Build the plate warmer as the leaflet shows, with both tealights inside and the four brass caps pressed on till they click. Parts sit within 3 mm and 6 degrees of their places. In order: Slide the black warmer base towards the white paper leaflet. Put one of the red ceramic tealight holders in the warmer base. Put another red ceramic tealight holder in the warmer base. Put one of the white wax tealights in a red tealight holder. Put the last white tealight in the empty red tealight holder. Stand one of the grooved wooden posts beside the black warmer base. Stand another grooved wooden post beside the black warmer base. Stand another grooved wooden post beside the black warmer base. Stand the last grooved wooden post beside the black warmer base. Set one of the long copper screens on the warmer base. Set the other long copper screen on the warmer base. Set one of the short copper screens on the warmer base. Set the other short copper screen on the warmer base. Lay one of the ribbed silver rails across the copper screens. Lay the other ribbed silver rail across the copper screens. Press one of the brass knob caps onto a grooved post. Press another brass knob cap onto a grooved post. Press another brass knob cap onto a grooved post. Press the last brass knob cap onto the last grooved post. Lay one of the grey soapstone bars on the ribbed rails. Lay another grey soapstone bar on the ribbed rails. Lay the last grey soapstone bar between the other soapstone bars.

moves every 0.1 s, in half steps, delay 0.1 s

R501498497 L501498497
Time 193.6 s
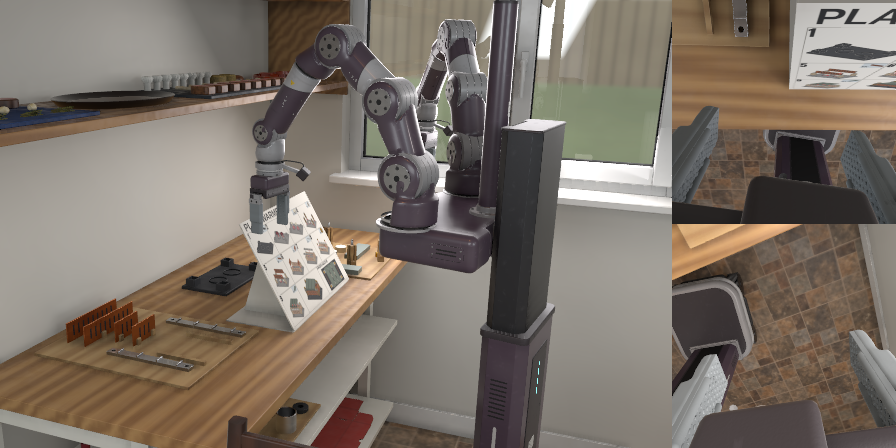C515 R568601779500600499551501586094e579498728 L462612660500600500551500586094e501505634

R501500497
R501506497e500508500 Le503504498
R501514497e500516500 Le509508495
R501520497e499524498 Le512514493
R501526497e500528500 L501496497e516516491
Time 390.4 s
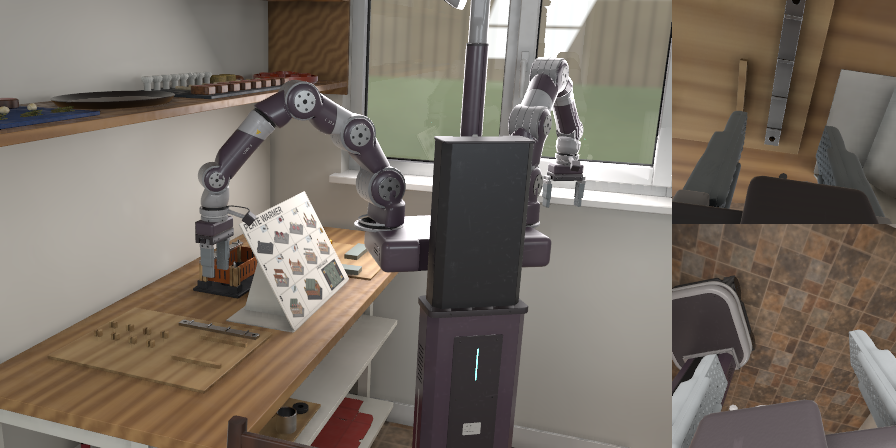C515 R677624777499600499599501517094e645522736 L429640653500600501538500592055e478536671

L504594499500498500500
L503580501
L501554502
L501528504
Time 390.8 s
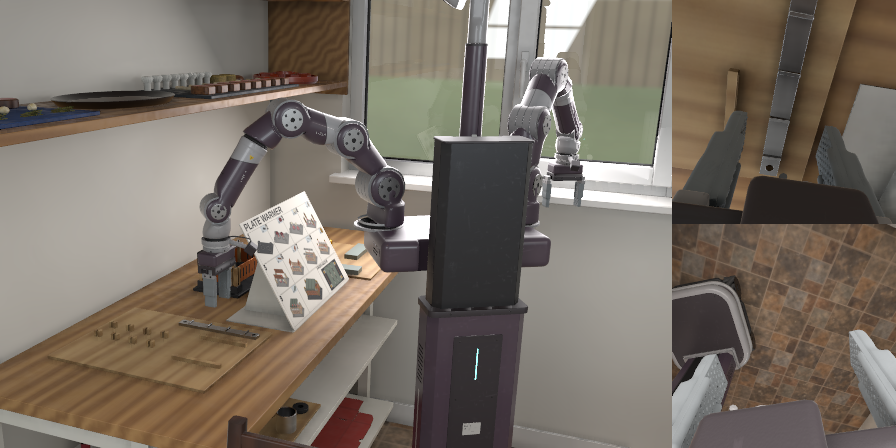C515 R676623777499600499599501517094e645522736 L429657652501600501537499593055e471546668

hold
hold
L500498500
L500500500500502500487
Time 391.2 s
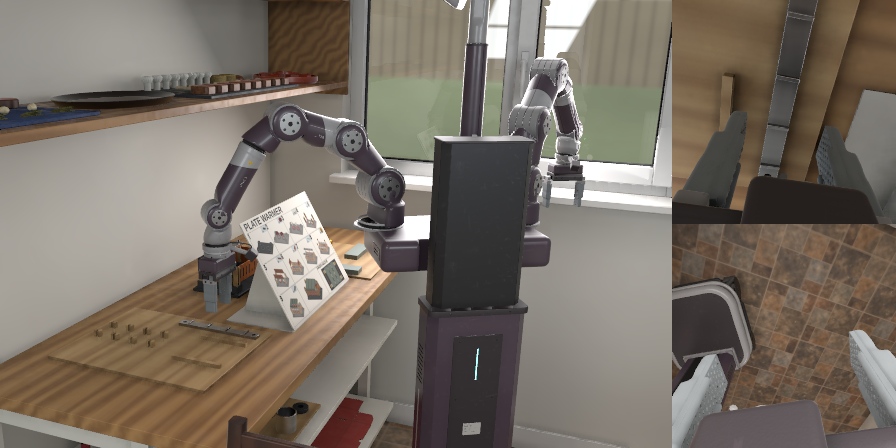C515 R677624777499600499599501517094e645522736 L430660653500600501537499593055e470549667

L500512500
L500530500
L500548500
L502558499
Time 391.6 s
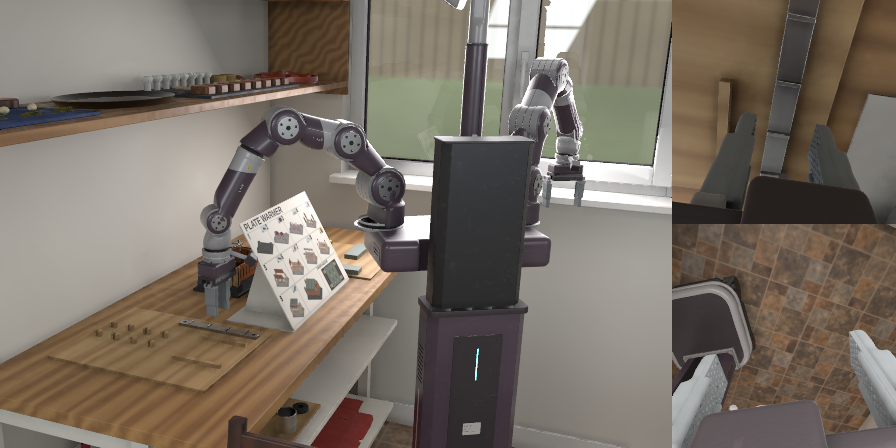C515 R677624777499600499599501517094e645522736 L429665653500600501538499593042e468551667

L502552499
L502540499499500503497
L500522500
hold
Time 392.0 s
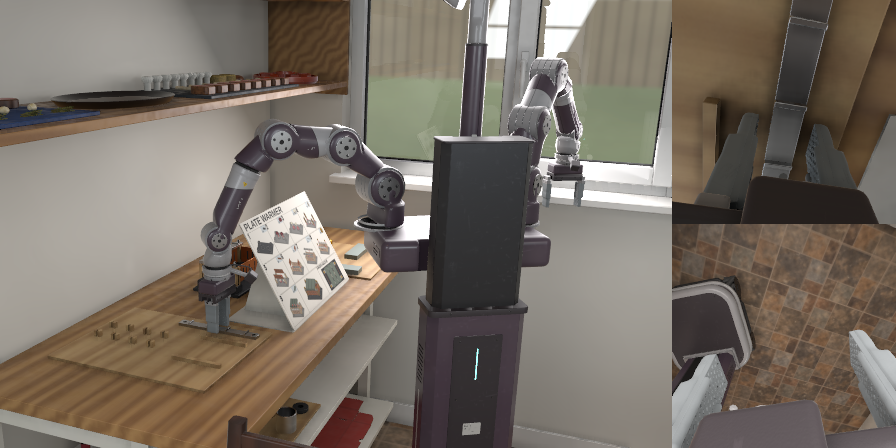C515 R676623777499600499599501517094e645522736 L429674652500600501538499593039e465559665

L503500501
L503498501
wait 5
L501498502
hold
L501500502
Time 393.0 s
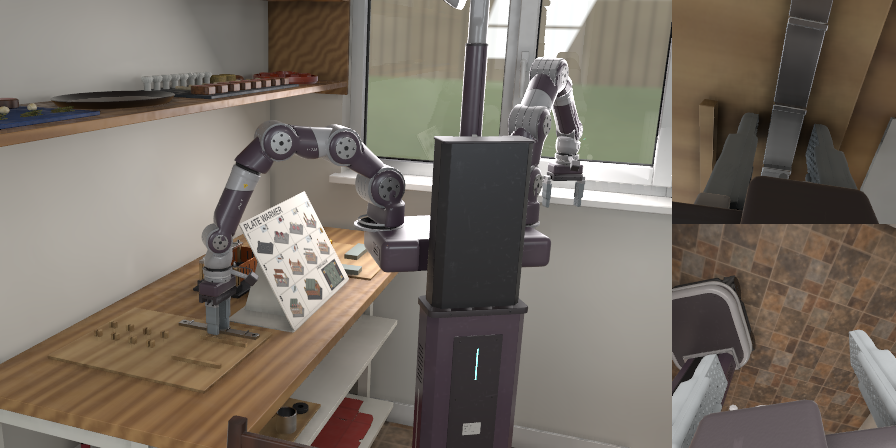C515 R676624777499600499599501517094e645522736 L429676653499600500538500593039e464560665

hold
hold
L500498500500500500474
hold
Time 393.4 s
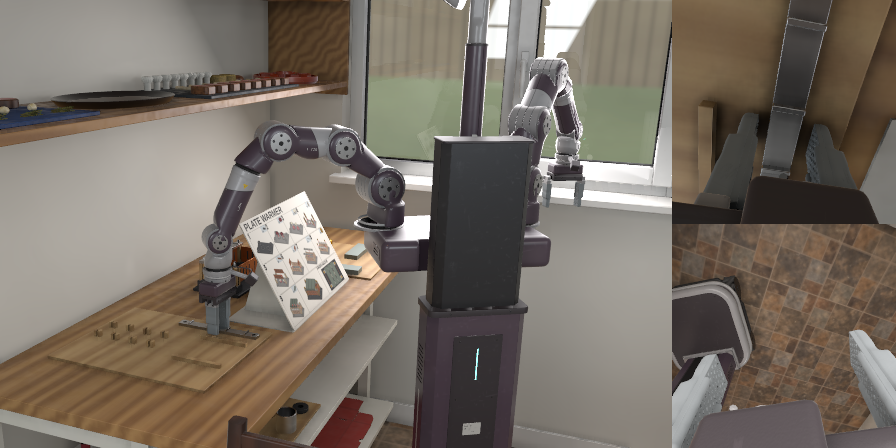C515 R676624777499600499599501517094e645522736 L429676653499600500538500593039e464560666

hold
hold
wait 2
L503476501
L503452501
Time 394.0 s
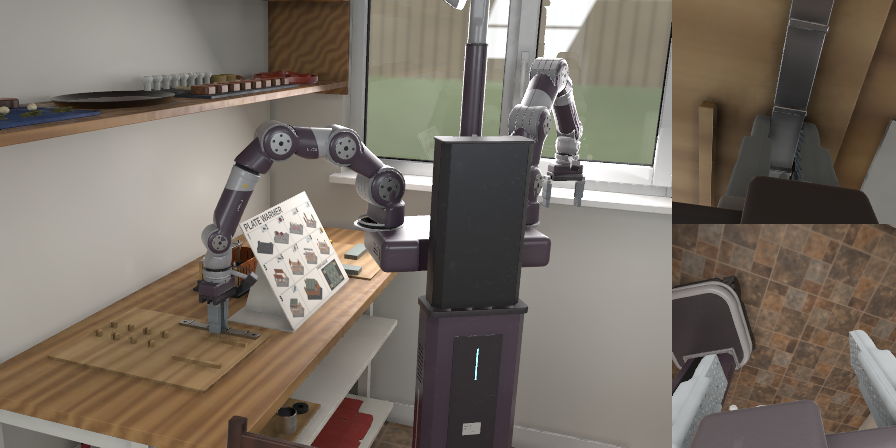C515 R676624777499600499599501517094e645522736 L429676653500600500538500593021e464560666

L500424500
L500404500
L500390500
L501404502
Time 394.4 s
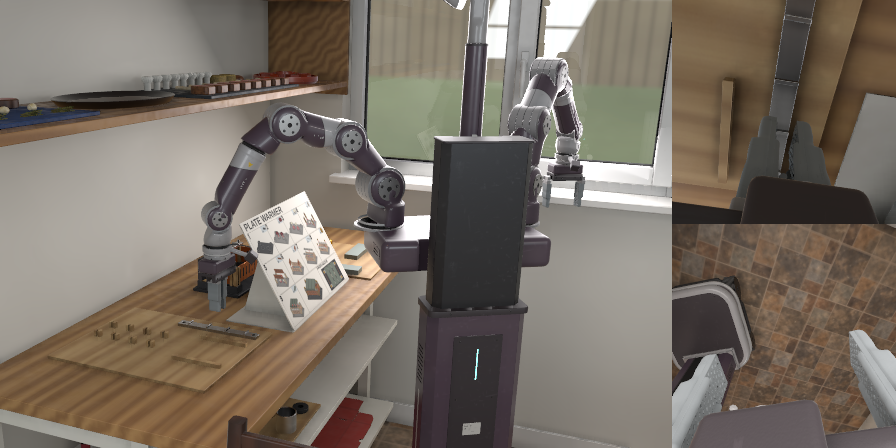C515 R676624777499600499599501517094e645522736 L429659653499600500538500593013e469550667

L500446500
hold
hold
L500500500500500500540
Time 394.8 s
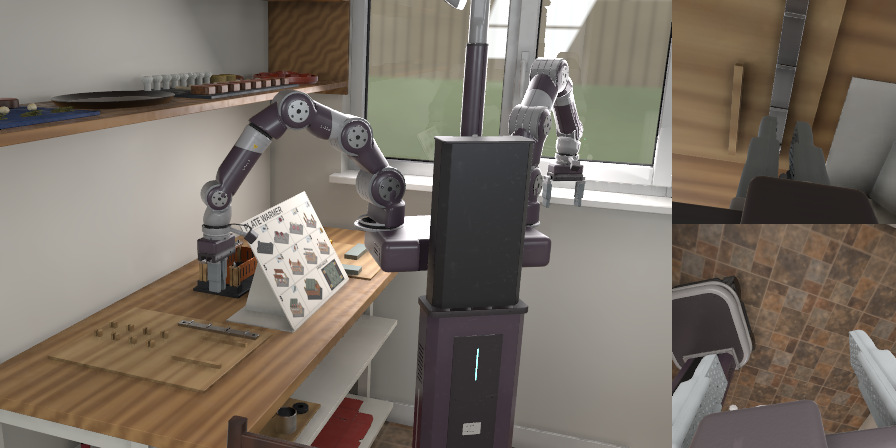C515 R677624777499600499599501517094e645522736 L429649653499600500538500593013e474542669

L503498501500500500540
L503496501500500500537
hold
hold
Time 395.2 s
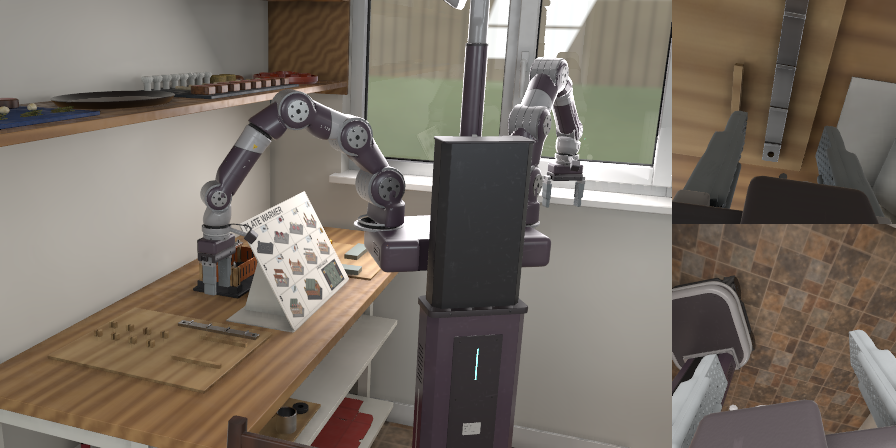C515 R677624777499600499599501517094e645522736 L429649653499600500538500593069e474542669

L500500500
hold
hold
L502496499
L502484499
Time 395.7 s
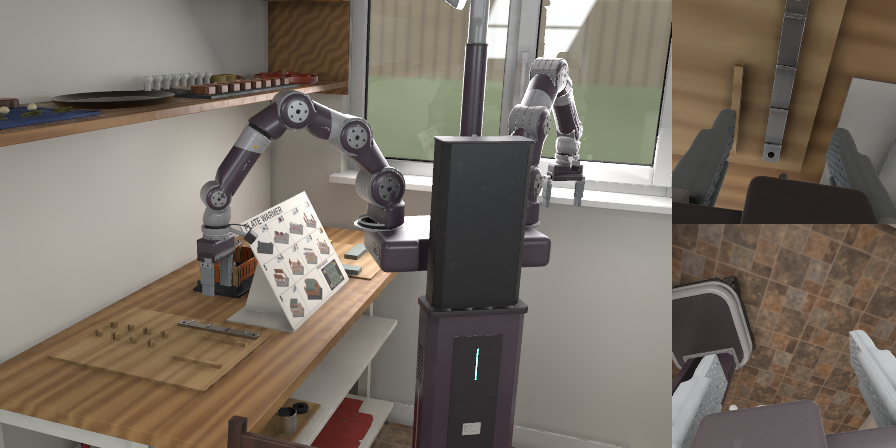C515 R676624777499600499599501517094e645522736 L429649653499600500538500593070e474542669

L500474500500500500491
L500492500500498500500
L500522500500498500488
L499550498499498498500
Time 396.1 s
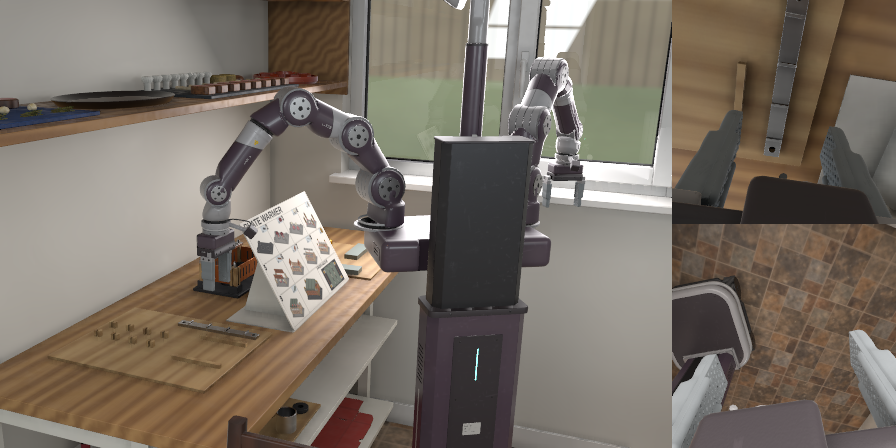C515 R677624777499600499599501517094e645522736 L429646653499600500538500593061e475540670

L499564498499496498500
L501558497
L502540499
L502518499
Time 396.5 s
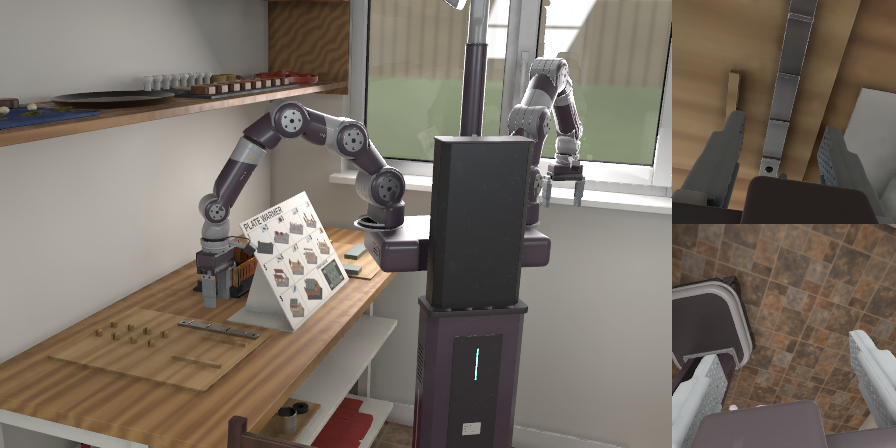C515 R676624777499600499599501517094e645522736 L429657652501600500535500594056e470548668

hold
hold
hold
L503514501500500500488
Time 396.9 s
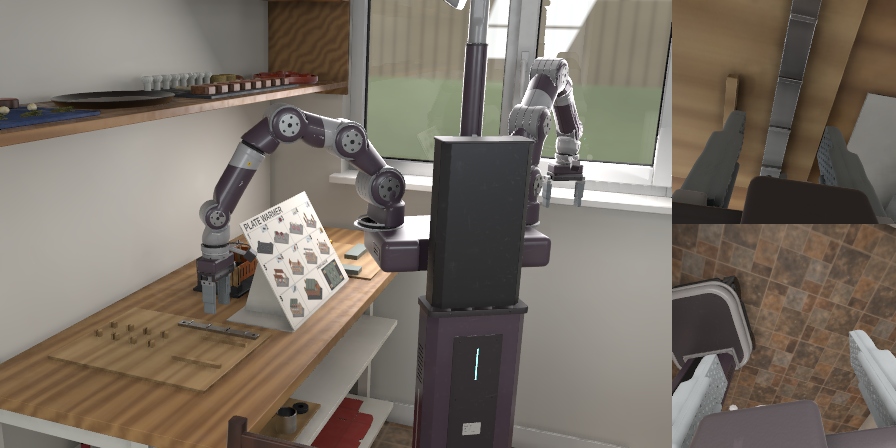C515 R677624777499600499599501517094e645522736 L429661652500600500535500594056e469550667

L503532501501500502483
L504544500
L502546499
L503540501500502500500
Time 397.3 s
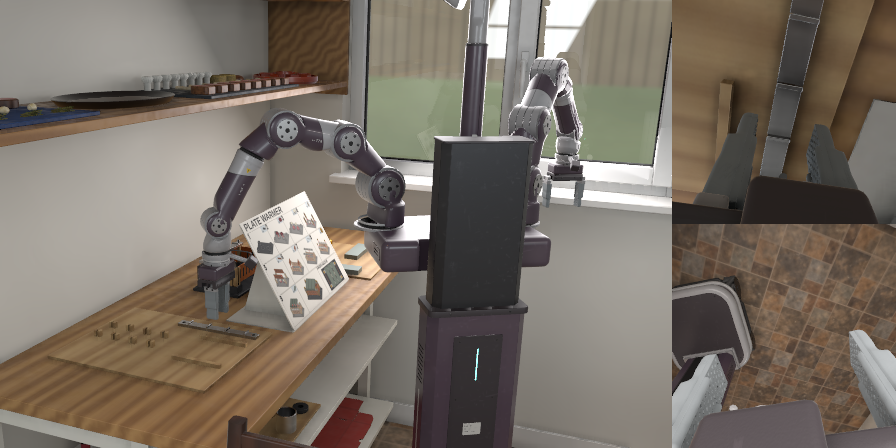C515 R677624777499600499599501517094e645522736 L429665652500600500535500594039e467553666

L503528501
L503512501
hold
hold
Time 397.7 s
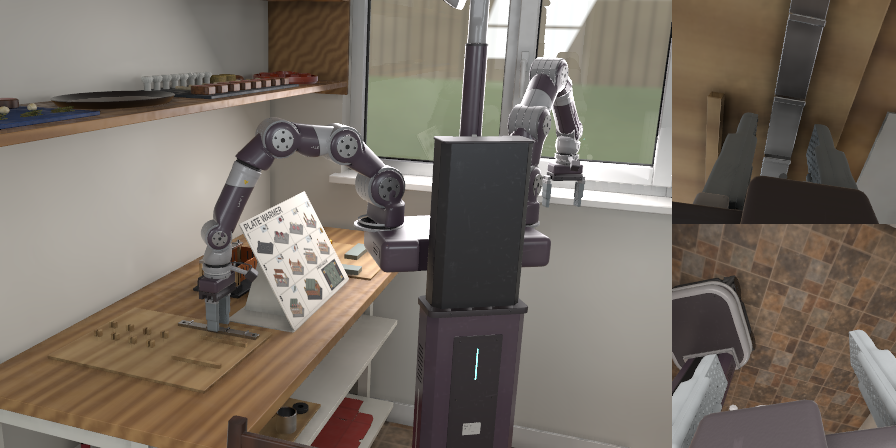C515 R676623777499600499599501517094e645522736 L429673652500600500536500593039e465558665

L500500500
L500504500
L500506500
L500508500
L502508499
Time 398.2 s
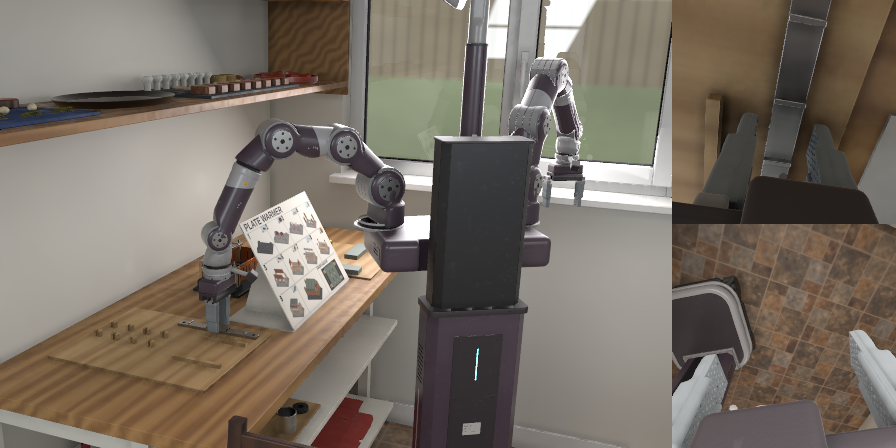C515 R676624777499600499599501517094e645522736 L429674652500600500536500593039e465559665

hold
hold
L501498502
hold
L501500502500500500474
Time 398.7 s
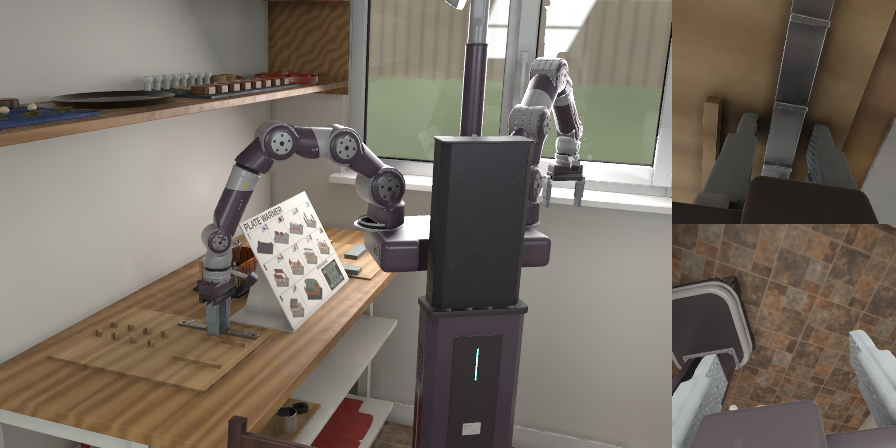C515 R676624777499600499599501517094e645522736 L429675652500600500536500593039e465560665

hold
hold
L502498499
L502498499500500500491
hold
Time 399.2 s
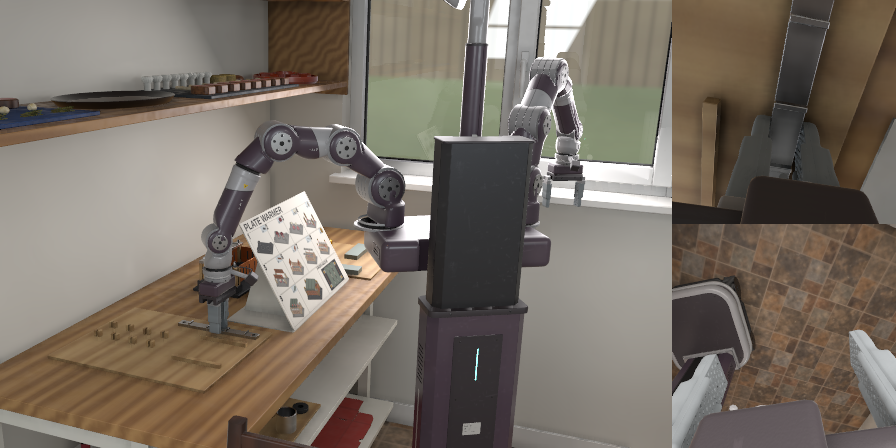C515 R677624777499600499599501517094e645522736 L429675652500600500536500593021e465560665

hold
L498484501
L494466500
L475450503
L455442505
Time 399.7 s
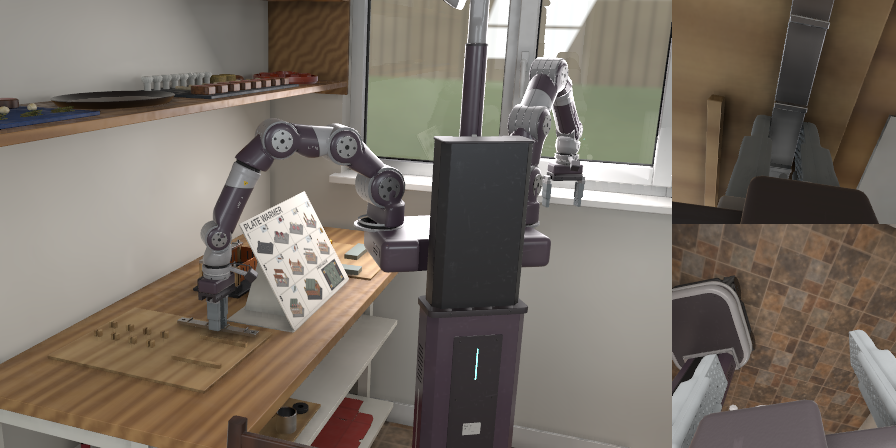C515 R676623777499600499599501517094e645522736 L429672652500600500536500593021e465558666

L427444511
L410454522
L409466537
L419474552
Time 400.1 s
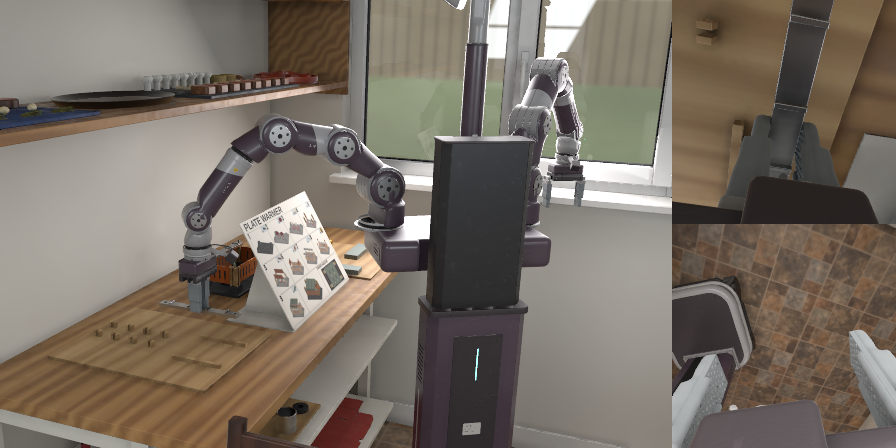C515 R677624777499600499599501517094e645522736 L415662654500600500536500593021e463557669

L437476571
L456476587
L481476602499498503500
L502476606501494502500
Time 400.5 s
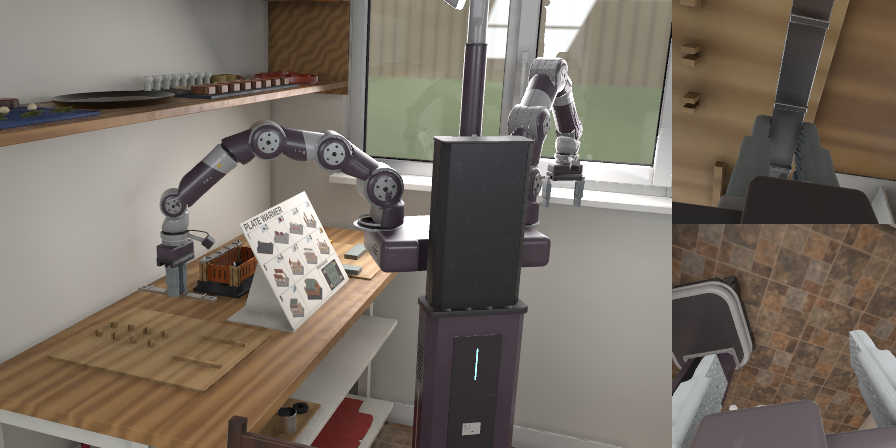C515 R676623777499600499599501517094e645522736 L402657666500600500536500593021e458561678

L521476605501472502500
L533476603502448499500
L542474599502436499500
L550476597502436499500
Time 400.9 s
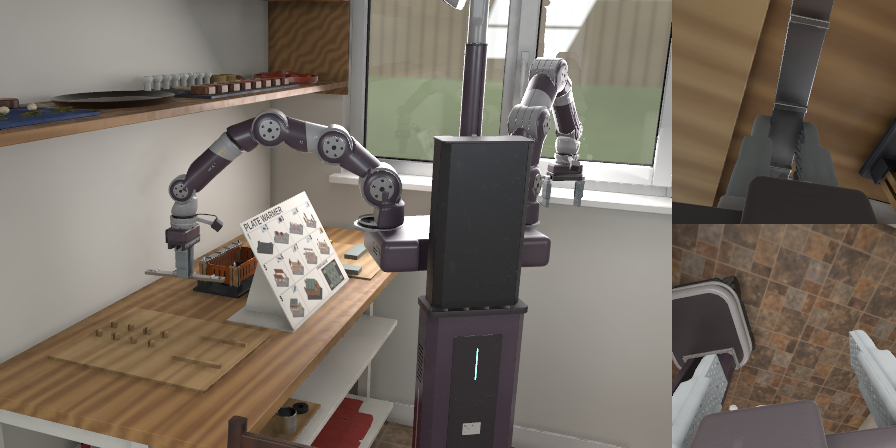C515 R676624777499600499599501517094e645522736 L404652690499600499517501599021e460554690

L555476594502436499500
L561476592502434499500
L562474590502434499500
L567476586502434499500
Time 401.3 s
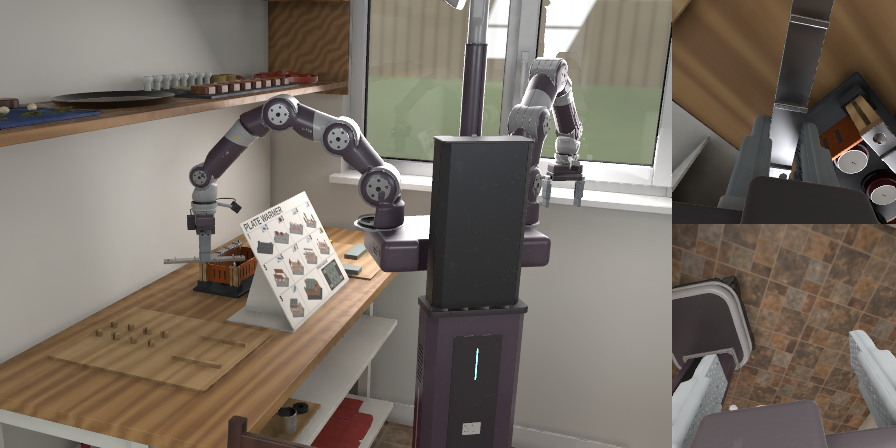C515 R676624777499600499599501517094e645522736 L413648708499600499476501597021e467546702

L568476583502434499500
L572478582502434499500
L571486580502434499500
L569496574502438499500
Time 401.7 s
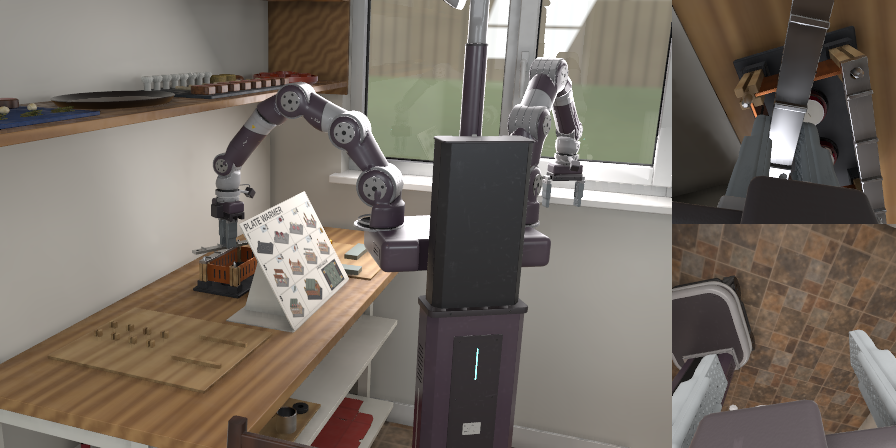C515 R676624777499600499599501517094e645522736 L428643729499600499430500571021e476539711

L559516559502450499500
L544532541502464499500
L526536522502478499500
L511530506
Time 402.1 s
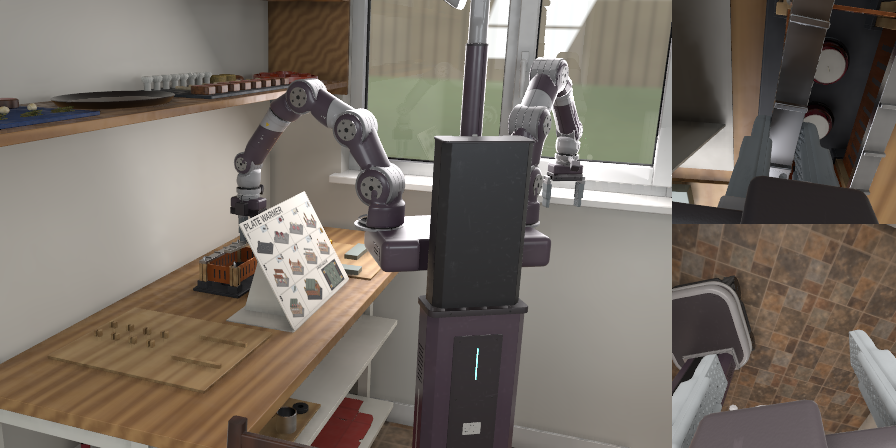C515 R677624777499600499599501517094e645522736 L440646742500600499409500541021e481538718

L504516499
hold
hold
hold
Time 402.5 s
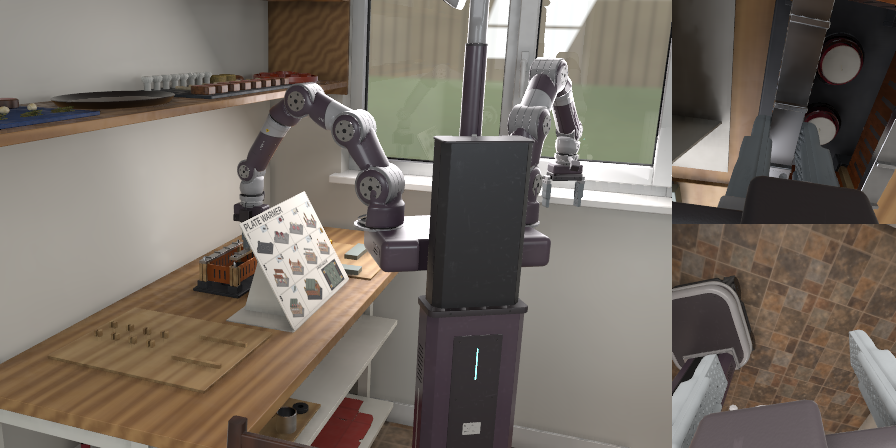C515 R676624777499600499599501517094e645522736 L441650743500600499407500538021e480541720

hold
hold
L501498497
L500498496
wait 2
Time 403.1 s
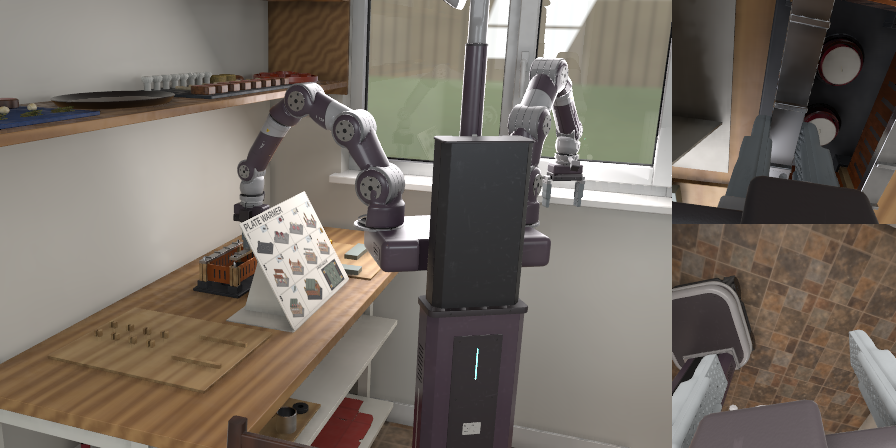C515 R677624777499600499599501517094e645522736 L441650742500600499407500538021e480540720

hold
L501500497
L501504497
L501508497
L501508497501498502500
L501508497
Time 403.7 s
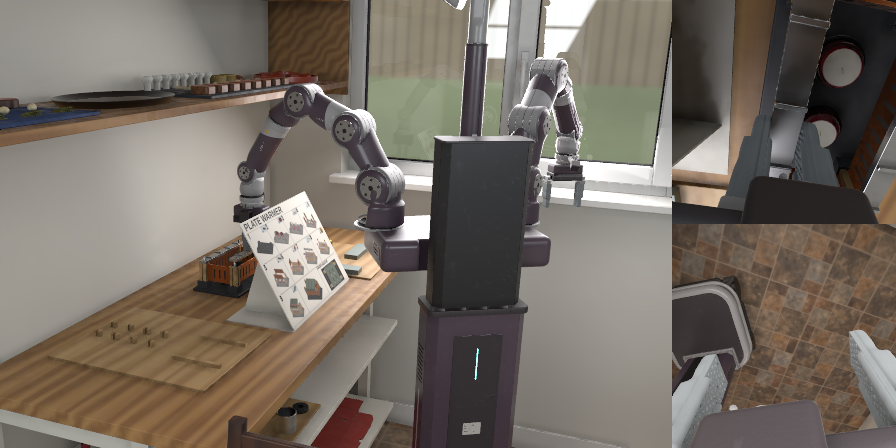C515 R677624777499600499599501517094e645522736 L441652742500600499407500538021e479541720

L501508497
L502510499
L502510499
L501510497
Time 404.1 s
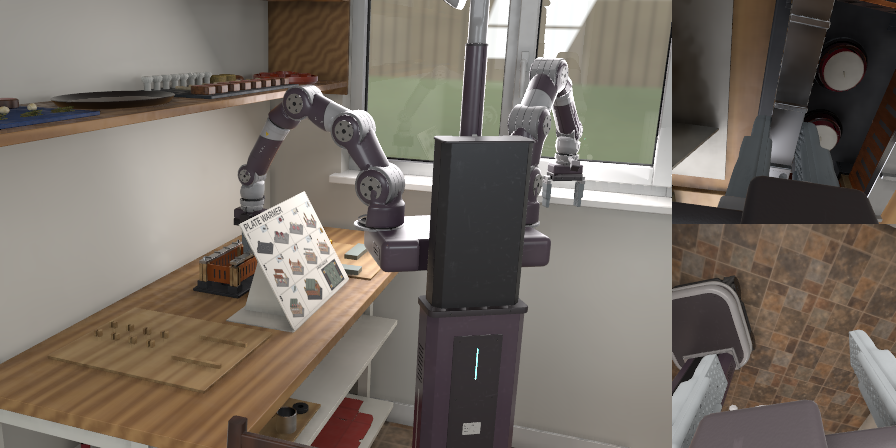C515 R677624777499600499599501517094e645522736 L441654742499600500407499537021e478542720

L501510497
L501508497502500499500
L502504499
hold
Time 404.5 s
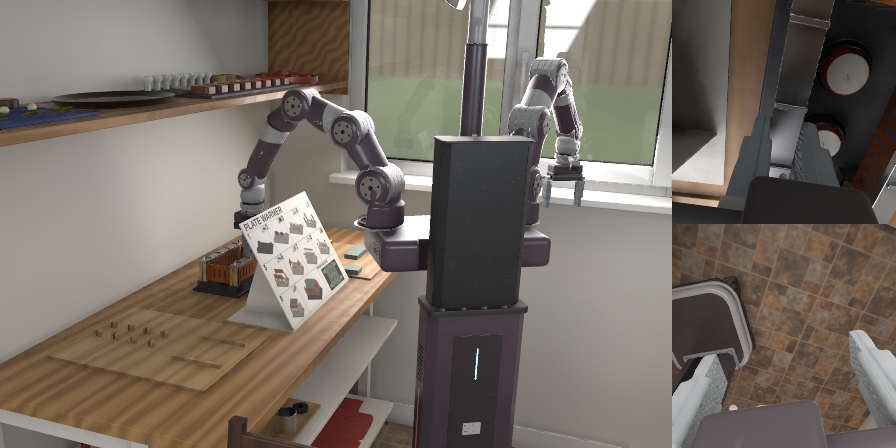C515 R677624777499600499599501517094e645522736 L441656742499600500407499537021e477544721

hold
L501502497500500500511
hold
hold
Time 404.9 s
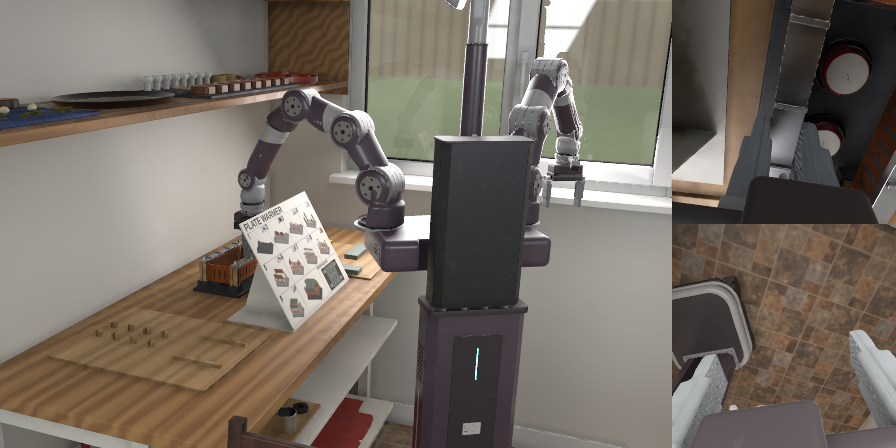C515 R677624777499600499599501517094e645522736 L441656742499600500407499537029e477544721

hold
hold
hold
L500478500
L499458503
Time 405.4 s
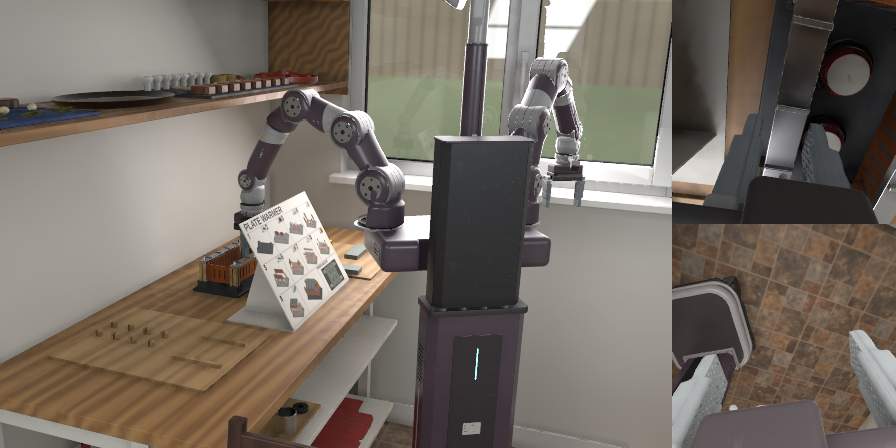C515 R677624777499600499599501517094e645522736 L441657742499600500407499537032e477544721

L496450519500502500500
L495456538499504498500
L490472570499506498500
L489488594500508500500
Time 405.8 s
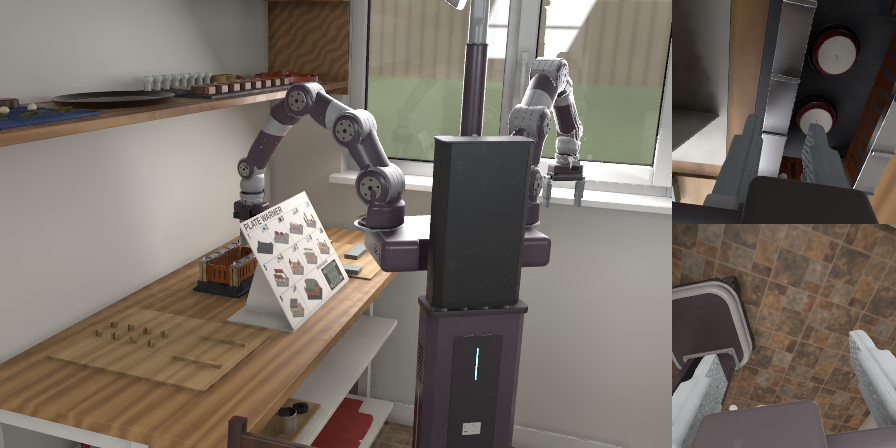C515 R677624777499600499599501517094e645522736 L441649745499600500408499538032e480540721

L495504609500510500500
L504514612500510500503
L521520610503510501500
L536520606503510501500
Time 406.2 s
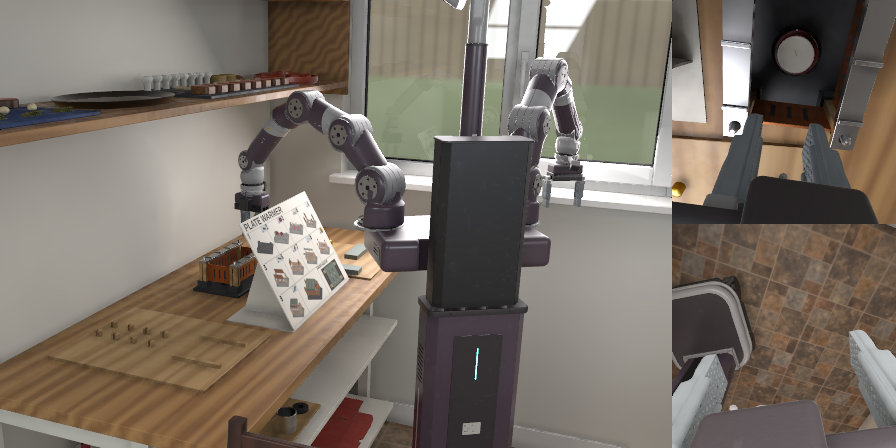C515 R676624777499600499599501517094e645522736 L439648768500600499410501544035e480548733

L555520594503510501500
L573520583503512501500
L592520566502512499500
L603520546502510499500
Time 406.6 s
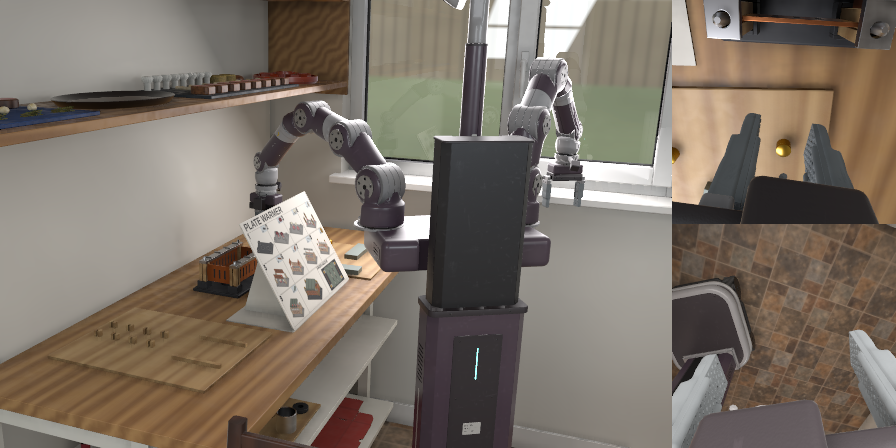C515 R676624777499600499599501517094e645521735 L448652786499600499413500550035e485555744

L610520529502510499500
L612520517502510499500
L611524505502510499500
L602528497501508497500
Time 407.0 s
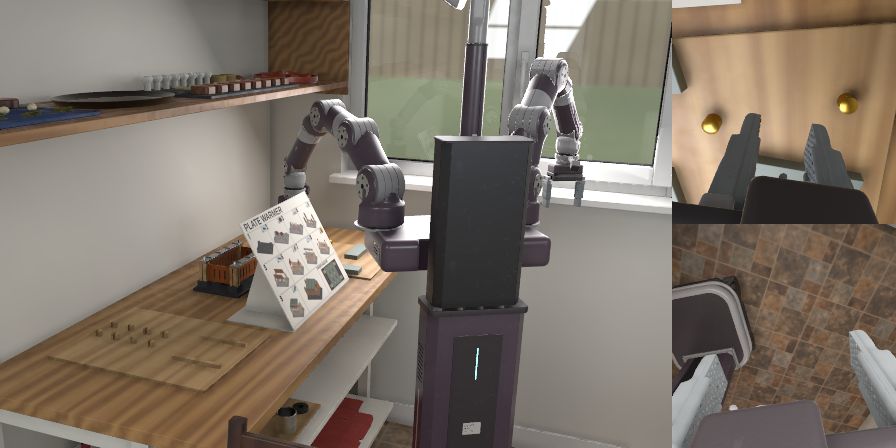C515 R677624777499600499599501517094e645521735 L469656795499600499418500557035e497553750

L574528493501506497500
L547526493
L521518494499502498500
hold
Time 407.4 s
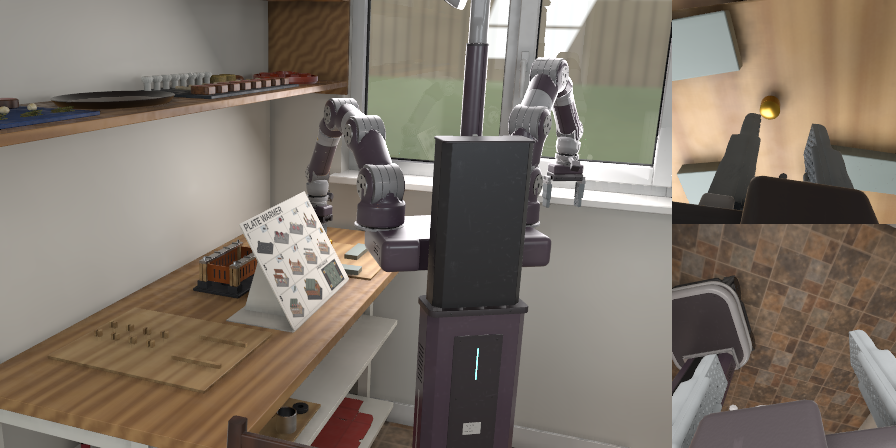C515 R677624777499600499599501517094e645521735 L487662796499600500421499561035e505553753

hold
hold
L502512495
L508528493502502499500
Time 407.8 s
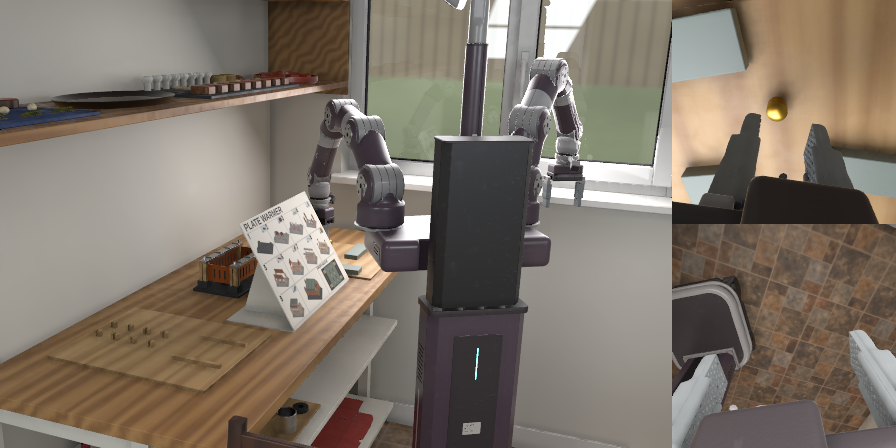C515 R677624777499600499599501517094e645521735 L489664795500600500421500562035e505554753

L508538493
L505540496
L501534497
L499526498
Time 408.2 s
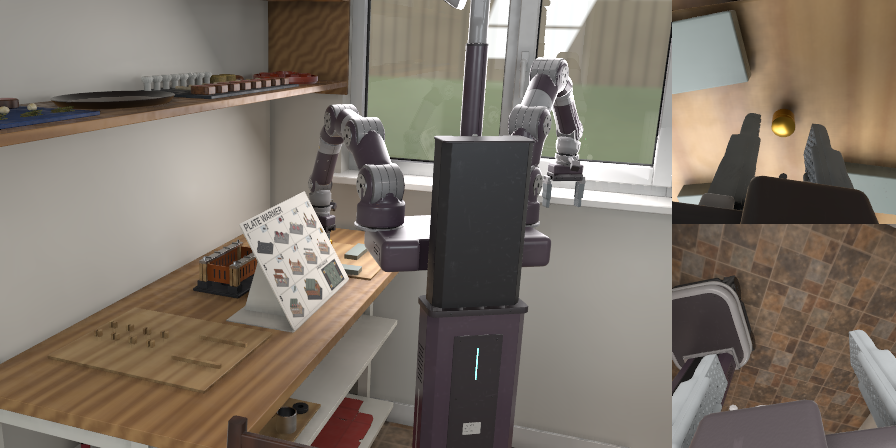C515 R677624777499600499599501517094e645521735 L490670794500600500422500562035e504558755

L499514498
hold
hold
hold
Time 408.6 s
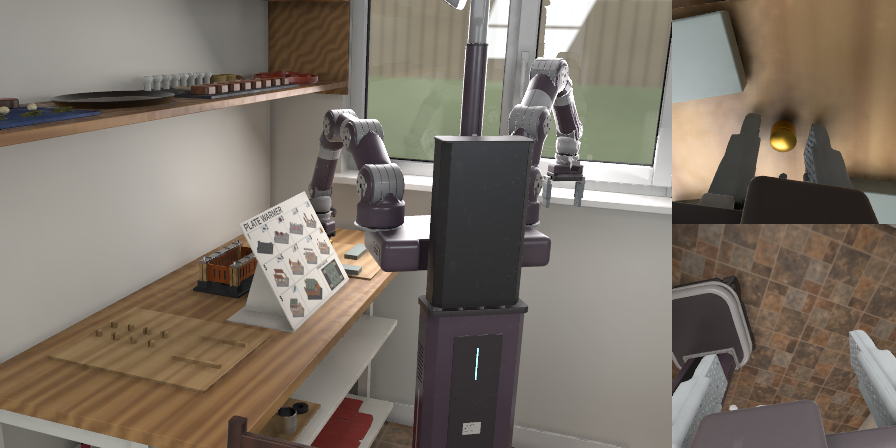C515 R677624777499600499599501517094e645521735 L490675795500600500422500562035e504561756

L499498498501500502465
hold
L499498498500500500500
hold
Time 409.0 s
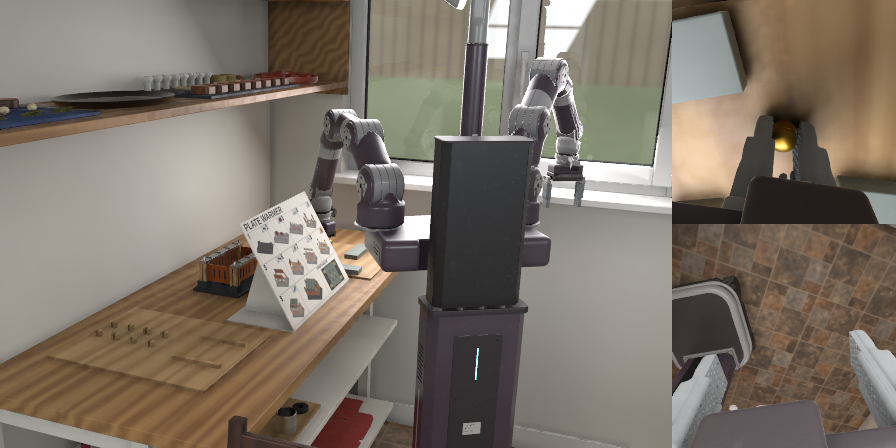C515 R677624777499600499599501517094e645521735 L490675795499600500422499562018e504561756

hold
hold
L501480497
L499456498
L491432499
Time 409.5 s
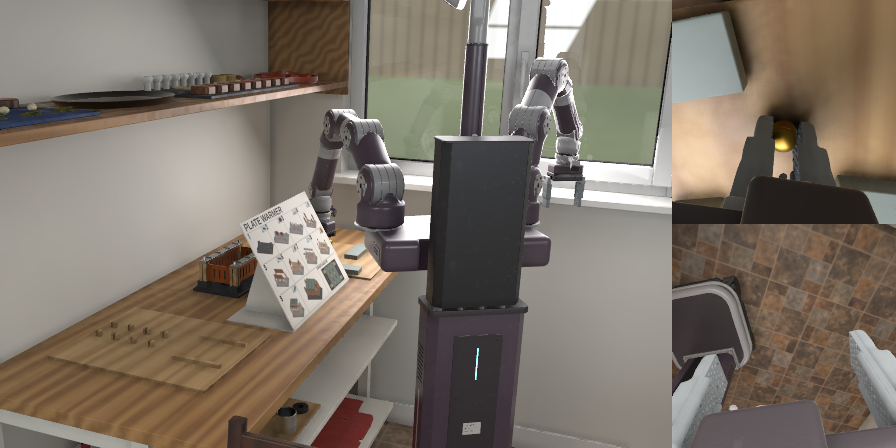C515 R677624777499600499599501517094e645521735 L490674794500600500422500562018e504560756

L480422499
L456424502500496500500
L432434501
L411450498497494499500
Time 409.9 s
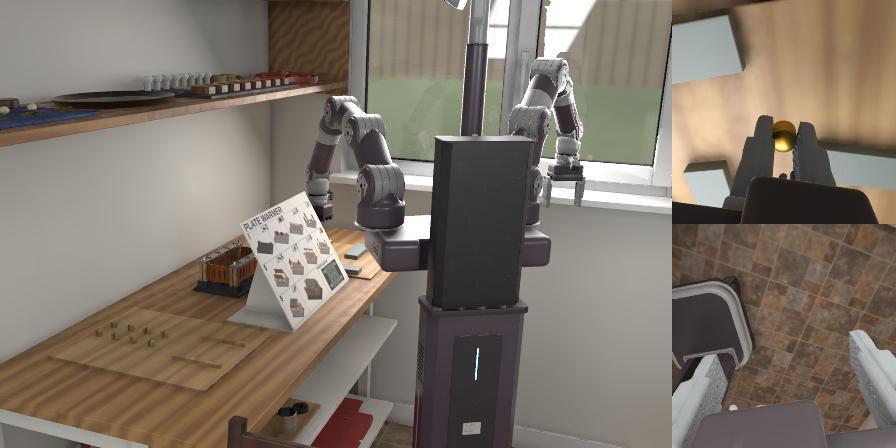C515 R677624777499600499599501517094e645521735 L486659795500600501421499561018e504551751

L400464496498494501500
L393476490500494500500
L391482484501494502500
L393486472501494502500
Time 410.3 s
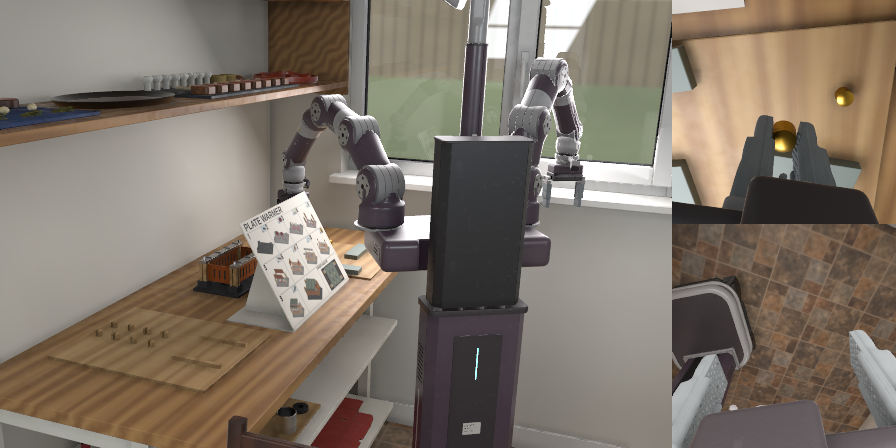C515 R677624777499600499599501517094e645522736 L466651794501600500419500558018e494551747

L396488465501494502500
L400486457501494502500
L403486449499494503500
L408486439501494502500
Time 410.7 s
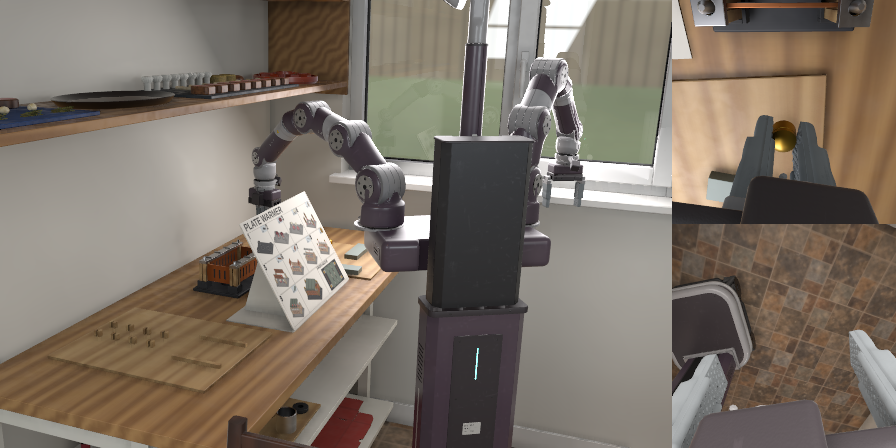C515 R677624777499600499599501517094e645521735 L444648787501600501416500555018e483555743

L416488432501494502500
L423486422501494504500
L431488415500494504500
L441486409499494503500
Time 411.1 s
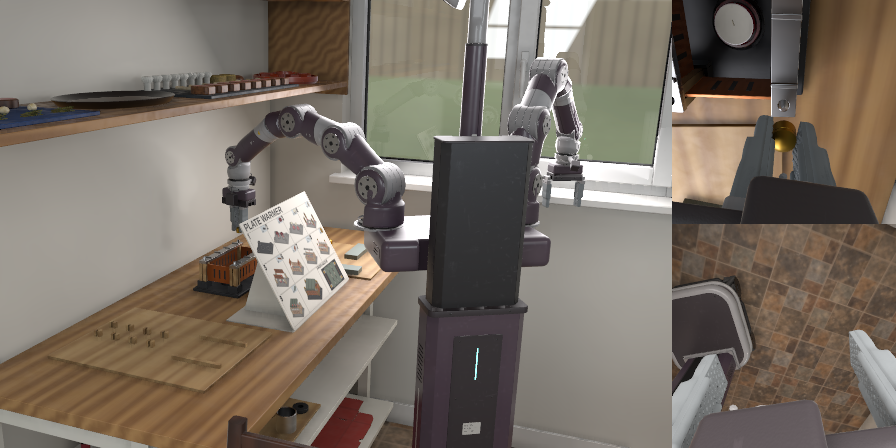C515 R676624777499600499599501517094e645522735 L428646776500600501414499552018e474556734

L450486403498494501500
L457486399499494498500
L464488396499494496500
L472492399497494499500
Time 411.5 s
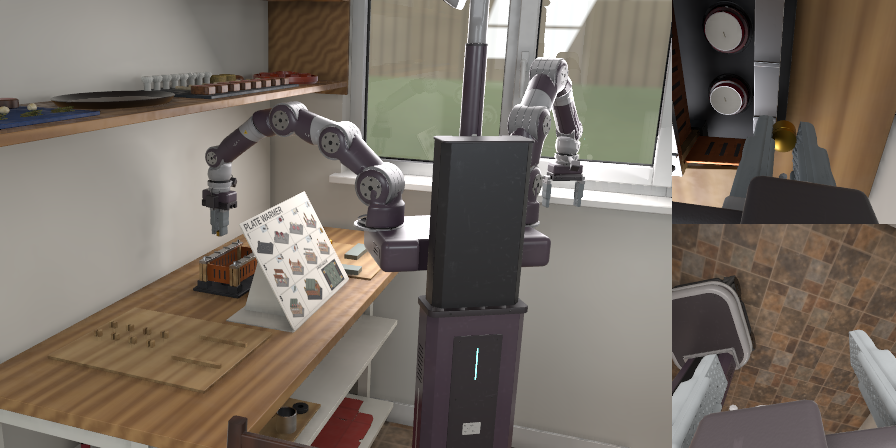C515 R676624777499600499599501517094e645522736 L415643754499600501412498547018e469553724

L477498406498494501500
L486510418498496501500
L491522433498496501500
L494528457
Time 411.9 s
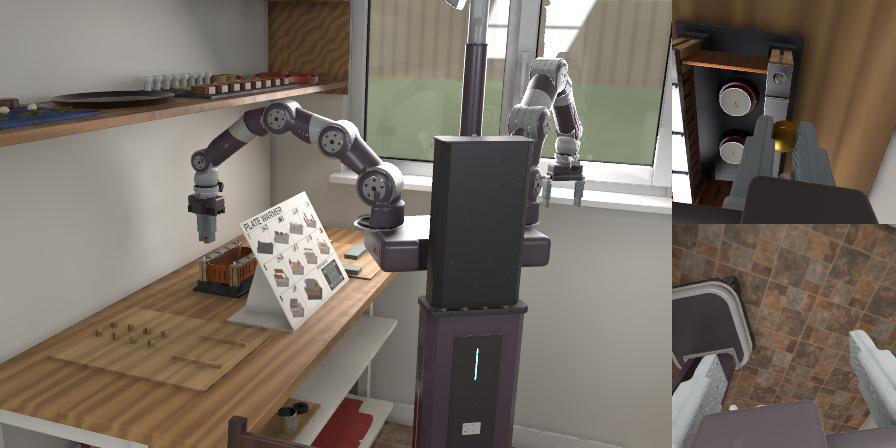C515 R676624777499600499599501517094e645522736 L409643735500600501410499544018e466552713

L498528479
L502516493500500500500
hold
L502498499
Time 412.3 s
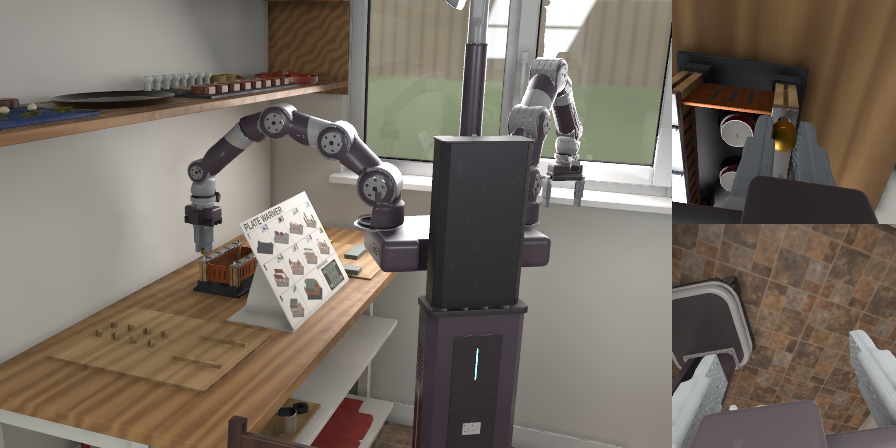C515 R676624777499600499599501517094e645522736 L408649729500600500410500543018e464554711

hold
hold
L501502502
L501508504
L501510504
